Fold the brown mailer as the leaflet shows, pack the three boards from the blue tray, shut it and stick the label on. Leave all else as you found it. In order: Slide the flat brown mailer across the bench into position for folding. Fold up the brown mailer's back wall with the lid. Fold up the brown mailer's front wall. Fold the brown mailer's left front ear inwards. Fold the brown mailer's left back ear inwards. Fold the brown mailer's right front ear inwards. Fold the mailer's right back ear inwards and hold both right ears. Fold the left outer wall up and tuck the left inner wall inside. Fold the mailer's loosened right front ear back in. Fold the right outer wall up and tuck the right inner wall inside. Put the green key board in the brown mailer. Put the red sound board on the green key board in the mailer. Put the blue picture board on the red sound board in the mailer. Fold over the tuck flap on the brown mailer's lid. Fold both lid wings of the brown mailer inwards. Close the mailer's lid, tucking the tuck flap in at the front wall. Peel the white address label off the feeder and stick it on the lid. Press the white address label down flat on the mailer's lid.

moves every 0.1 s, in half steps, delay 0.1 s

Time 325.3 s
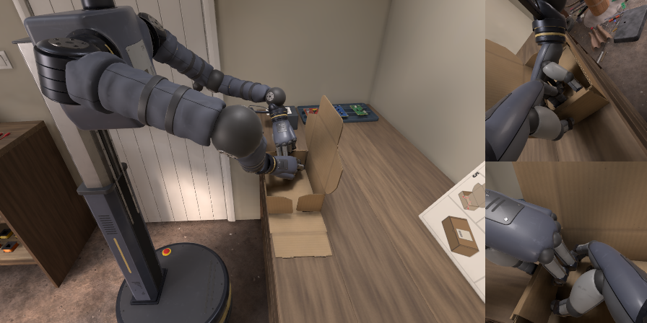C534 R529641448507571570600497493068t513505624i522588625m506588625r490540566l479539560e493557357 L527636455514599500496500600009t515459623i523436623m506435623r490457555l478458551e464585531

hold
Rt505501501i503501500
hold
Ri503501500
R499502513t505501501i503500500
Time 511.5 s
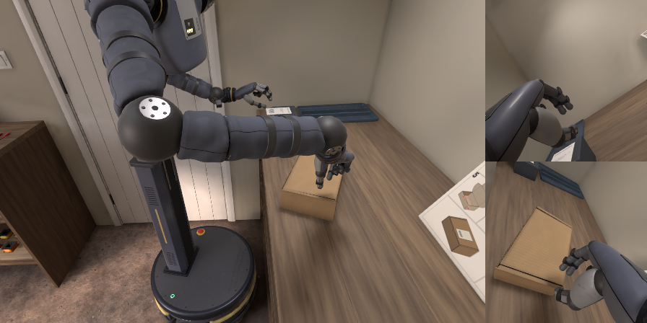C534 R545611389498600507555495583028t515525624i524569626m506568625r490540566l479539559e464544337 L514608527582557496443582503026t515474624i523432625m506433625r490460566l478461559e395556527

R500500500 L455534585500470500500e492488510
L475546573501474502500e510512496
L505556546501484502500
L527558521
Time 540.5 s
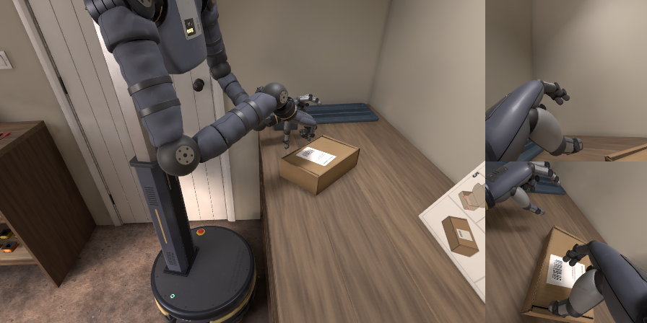C534 R536612444502600507587495549072t515503624i524590626m507590625r490540566l479539560e459580376 L562611496593532481463584460071t515496624i524410626m507410626r490460566l478461560e468579552

R427468440 Li500499500
R427468440
R432470444
R457482466
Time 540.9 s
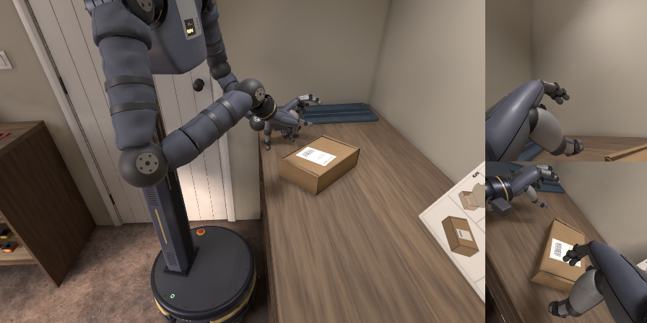C534 R520605431502600507587495549073t515502624i524591626m507590625r490540566l479539560e445575360 L562611496593532481463584460073t515497624i524409626m507409626r490460566l478461560e468579552

R485496488
hold
hold
hold
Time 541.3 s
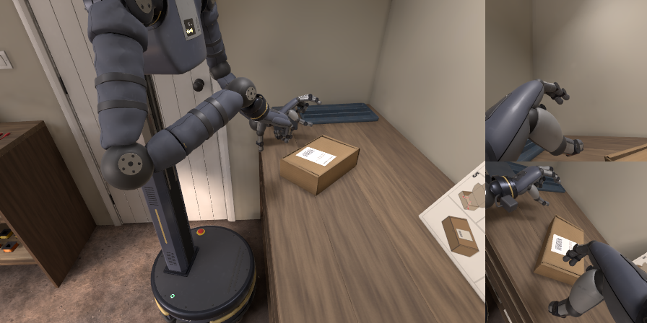C534 R517604428501600507587495550073t515502624i524591626m507590625r490540566l479539560e440572355 L562611496593532481463584460073t515497624i524409626m507409626r490460566l478461560e468579552

hold
R499498498 L497498499
R499498498 L497498499
hold
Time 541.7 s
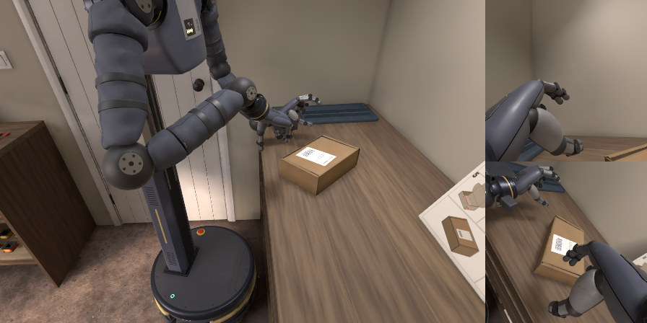C534 R516604428501600507587495550073t515502624i524591626m507590625r490540566l479539560e440572355 L562611495593532481463584460073t515497624i524409626m507409626r490460566l478461560e468579552

hold
hold
hold
hold
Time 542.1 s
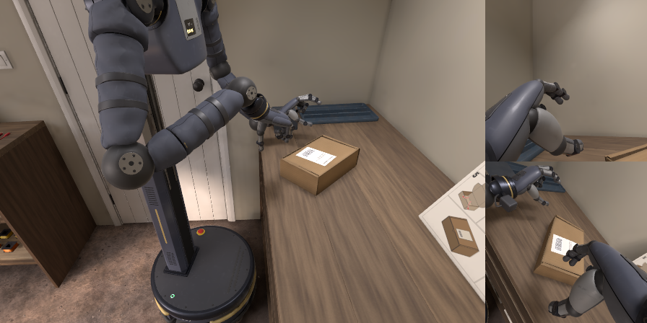C534 R516604428501600507587495550073t515502624i524591626m507590625r490540566l479539560e440572355 L562611496593532481463584460073t515497624i524409626m507409626r490460566l478461560e468579552

hold
hold
hold
hold
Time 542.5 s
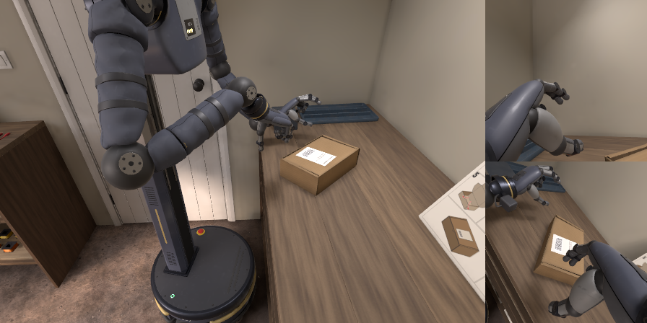C534 R516604428501600507587495550073t515502624i524591626m507590625r490540566l479539560e440572355 L562611496593532481463584460073t515497624i524409626m507409626r490460566l478461560e468579552

hold
hold
hold
hold
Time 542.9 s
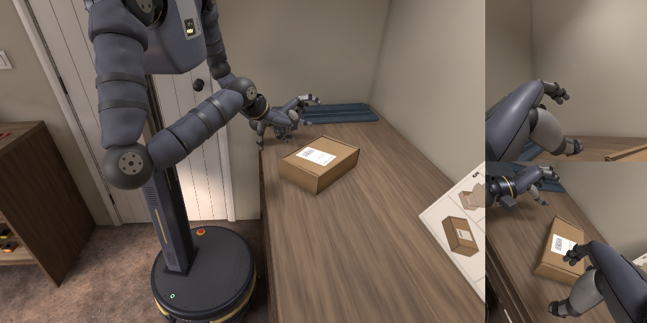C534 R516604428501600507587495550073t515502624i524591626m507590625r490540566l479539560e440572355 L562611496593532481463584460073t515497624i524409626m507409626r490460566l478461560e468579552

done
